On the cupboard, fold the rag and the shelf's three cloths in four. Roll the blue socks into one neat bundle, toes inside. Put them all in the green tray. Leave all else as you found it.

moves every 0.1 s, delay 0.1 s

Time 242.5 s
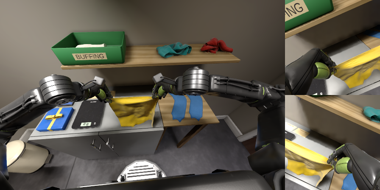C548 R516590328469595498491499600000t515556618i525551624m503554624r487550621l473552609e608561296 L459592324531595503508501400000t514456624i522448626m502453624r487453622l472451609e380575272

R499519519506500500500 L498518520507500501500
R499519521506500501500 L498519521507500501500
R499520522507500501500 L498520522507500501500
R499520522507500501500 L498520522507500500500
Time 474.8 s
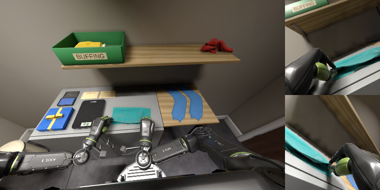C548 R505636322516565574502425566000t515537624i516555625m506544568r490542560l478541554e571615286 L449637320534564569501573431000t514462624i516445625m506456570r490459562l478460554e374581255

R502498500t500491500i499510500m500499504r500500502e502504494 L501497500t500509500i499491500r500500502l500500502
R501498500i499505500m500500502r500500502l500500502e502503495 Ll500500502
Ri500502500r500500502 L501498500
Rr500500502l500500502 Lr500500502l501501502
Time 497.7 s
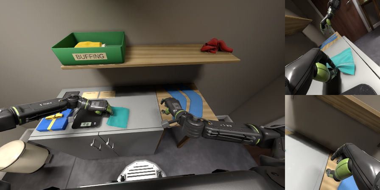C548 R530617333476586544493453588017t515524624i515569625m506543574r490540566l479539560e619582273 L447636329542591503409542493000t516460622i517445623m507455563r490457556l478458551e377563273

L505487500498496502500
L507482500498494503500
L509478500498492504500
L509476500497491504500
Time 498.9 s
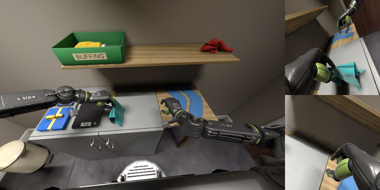C548 R530617333476586544493453588017t515524624i515569625m506543574r490540566l479539560e619582273 L455614330532595508416532456000t515460622i517445623m507455563r490457556l478458551e374544269

L501492502500487498500
L501493502500486498500
L502493502501486498500
L502493503501486497500
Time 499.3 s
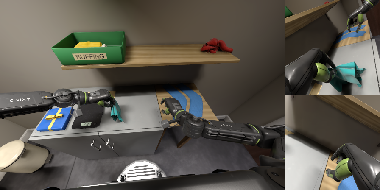C548 R530617333476586544493453588017t515524624i515569625m506543574r490540566l479539560e619582273 L456611332532594514428534440000t515460622i517445623m507455563r490457556l478458551e374538267

L501493503500485497500
L501493502500485497500e503491501
L501493502500485497500e501498500
L501493502500485498500e501497501
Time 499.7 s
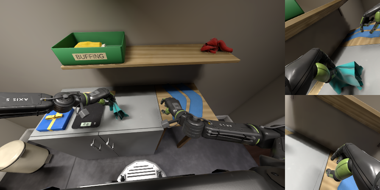C548 R530617333476586544493453588017t515524624i515569625m506543574r490540566l479539560e619582273 L457609333533592521445537425000t515460622i517445623m507455563r490457556l478458551e376532268

L501491502500486498500
L501490501500486498500
L501489500500486499500e502498502
L501487500500487499500e502500502
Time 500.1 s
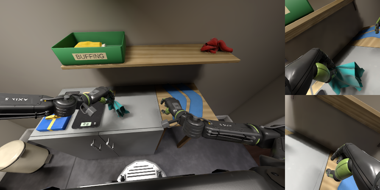C548 R530617333476586544493453588017t515524624i515569625m506543574r490540566l479539560e619582273 L457605335530591528464538415000t515460622i517445623m507455563r490457556l478458551e377530269

L499485499499487500500e503495502
L498480499499487502500e505489502
L495475498498486504500e505485499
L492471498496485505500e505483497
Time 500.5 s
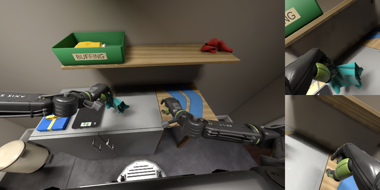C548 R530617333476586544493453588017t515524624i515569625m506543574r490540566l479539560e619582273 L456599335524592531479536409000t515460622i517445623m507455563r490457556l478458551e378528269

L490467498495485506500e505483496
L489464498495486507500e506483496
L488464498495488507500e503486494
L487463499494490506500e503489494
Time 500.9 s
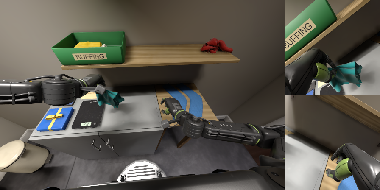C548 R530617333476586544493453588017t515524624i515569625m506543574r490540566l479539560e619582273 L451586334508595529497529404000t515460622i517445623m507455563r490457556l478458551e380521267

L488463498495492504500e501489491
L488464498496495502500e501487487
L488464498496497501500
L489462499497499501500
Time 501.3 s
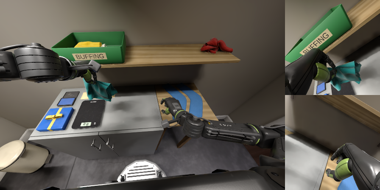C548 R530617333476586544493453588017t515524624i515569625m506543574r490540566l479539560e619582273 L444568334499598521507521403000t515460622i517445623m507455563r490457556l478458551e380516262

L488461500497500500500
L488459500497500500500
L488457500497500500500
L488457501497500500500e504489492
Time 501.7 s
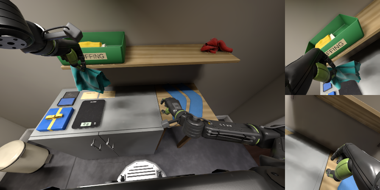C548 R530617333476586544493453588017t515524624i515569625m506543574r490540566l479539560e619582273 L439551334498599517507517402000t515460622i517445623m507455563r490457556l478458551e380513257

L489460501497500500500e505488494
L490462500498500500500e506490496
L491467500498500500500e505492498
L492473500e505493500
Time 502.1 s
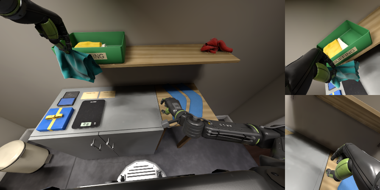C548 R530617333476586544493453588017t515524624i515569625m506543574r490540566l479539560e619582273 L434534335499599512507512401000t515460622i517445623m507455563r490457556l478458551e382508254

L495479500499499500500e504494500
L497487500e503496500
L499494500500500500500
hold
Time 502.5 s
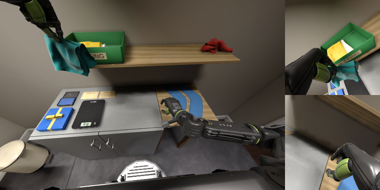C548 R530617333476586544493453588017t515524624i515569625m506543574r490540566l479539560e619582273 L432527336499599511508511401000t515460622i517445623m507455563r490457556l478458551e383506254

L500499499
hold
hold
hold
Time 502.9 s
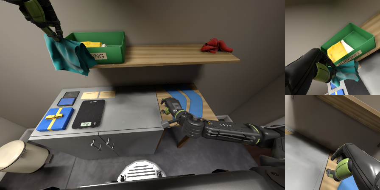C548 R530617333476586544493453588017t515524624i515569625m506543574r490540566l479539560e619582273 L432527336499599511507511401000t515460622i517445623m507455563r490457556l478458551e384506254

hold
L500499498
hold
hold
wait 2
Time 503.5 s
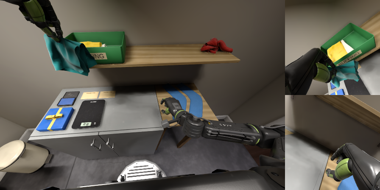C548 R530617333476586544493453588017t515524624i515569625m506543574r490540566l479539560e619582273 L432527336499599511507511401000t515460622i517445623m507455563r490457556l478458551e383506254

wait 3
L500499502
L499499505499500500500
L499499510
L499499514499500500500
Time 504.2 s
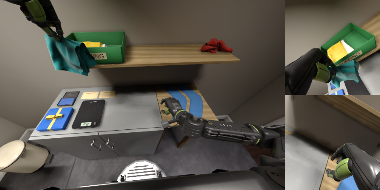C548 R530617333476586544493453588017t515524624i515569625m506543574r490540566l479539560e619582273 L432527337499599511507511401000t515460622i517445623m507455563r490457556l478458551e384506255

L499499518498499499500
L498499521
L498499522498500500500
L498499521498500500500e512495515
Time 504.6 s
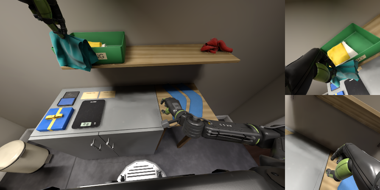C548 R530617333476586544493453588017t515524624i515569625m506543574r490540566l479539560e619582273 L431527345500600507508507401000t515460622i517445623m507455563r490457556l478458551e387505261

L498499520498500500500e513495514
L498499519498500500500
L498500518498500500500
L499500517498500500500
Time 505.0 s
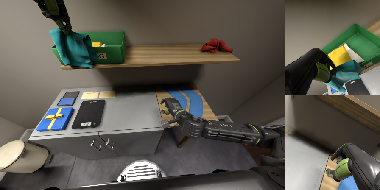C548 R530617333476586544493453588017t515524624i515569625m506543574r490540566l479539560e619582273 L430527354500600504508504400000t515460622i517445623m507455563r490457556l478458551e393503267

L499501517498500500500
L498502516498500500500
L498503516498500500500
L499503516498500500500
